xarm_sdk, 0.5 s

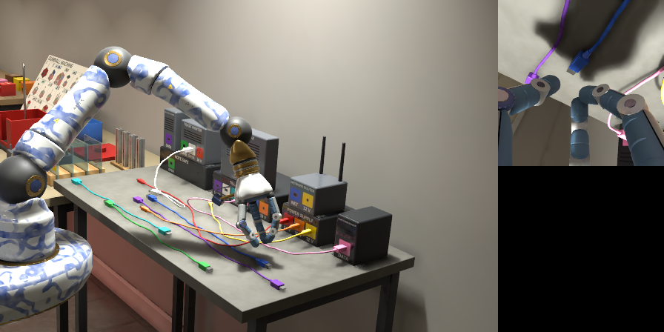R 509 -311 63, 5 -48 -88, 100 9 1, 15, tips 0 -32 147, 7 3 145, -6 2 145. Base. Camera -424 -1419 653, 59 75 -28, 80 -60 6
arm.set_servo_cartesian([509.3, -311.5, 62.5, 179.6, 28.5, 94.7])
arm.set_gripper_position(88)
arm.move_thumb(0.0, -32.3, 146.7)
arm.move_index(6.7, 2.6, 145.4)
arm.move_middle(-6.4, 1.9, 145.1)
base.move(0.0, 0.0, 0.0)

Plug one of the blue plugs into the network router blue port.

arm.set_servo_cartesian([505.6, -312.7, 49.1, 179.8, 28.6, 92.6])
arm.set_gripper_position(70)
arm.move_thumb(0.0, -33.0, 146.6)
arm.move_index(3.3, 2.5, 143.6)
arm.move_middle(-3.8, 2.6, 143.7)
base.move(0.2, -0.1, 0.0)
